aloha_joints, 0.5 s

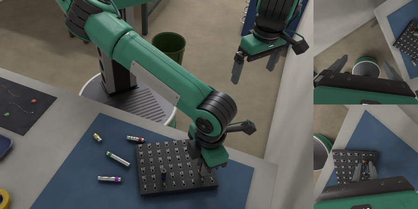R joints 95 0 -124 31 -58 77 122, 813 -88 54, 1 0 -100, 100 -10 1, 20. L joints 96 27 -87 79 94 -96 52, 680 137 180, 0 0 -100, 0 -100 0, 110. Torso joints 553. Camera 1106 -371 729, -59 30 -75, 44 90 1
[1.673, 0.473, -1.519, 1.379, 1.639, -1.683, 0.914, 1.00, 1.660, -0.001, -2.168, 0.541, -1.011, 1.339, 2.122, 0.18, 0.553]

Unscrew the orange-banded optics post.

[1.674, 0.475, -1.519, 1.381, 1.639, -1.683, 0.915, 1.00, 1.661, -0.005, -2.178, 0.536, -0.997, 1.342, 2.394, 0.00, 0.552]
